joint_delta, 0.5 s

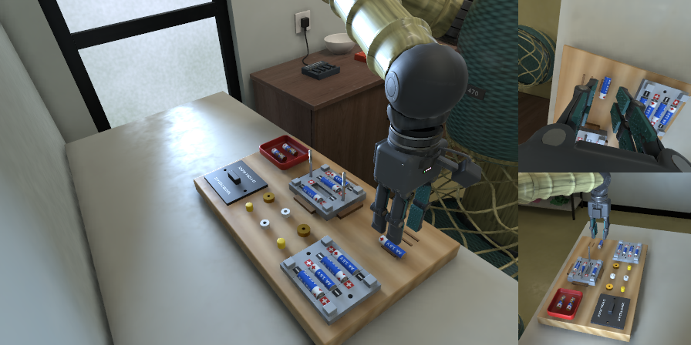R joints 117 -4 72 80 -60 -77 -25, 684 299 103, 1 0 -100, 98 19 1, 34. Torso joints 478. Camera 982 590 504, -22 -77 -60, -93 35 -11

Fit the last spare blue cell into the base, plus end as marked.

R482494481506487526505490
